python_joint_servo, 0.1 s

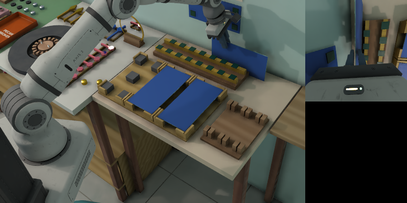R joints 40 56 62 -10 47 -100, 621 -506 100, 12 -27 -96, -90 37 -21, 12. Torso joints 523. Base. Camera -527 -578 962, 67 23 -71, 22 -97 -11
arm.servo_j([0.697, 0.979, 1.089, -0.177, 0.816, -1.750])
arm.gripper.move(0.012)
torso.move(0.523)
base.move(0.000, 0.000, 0.000)

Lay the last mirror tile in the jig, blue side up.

arm.servo_j([0.789, 1.025, 0.972, 0.026, 0.916, -1.918])
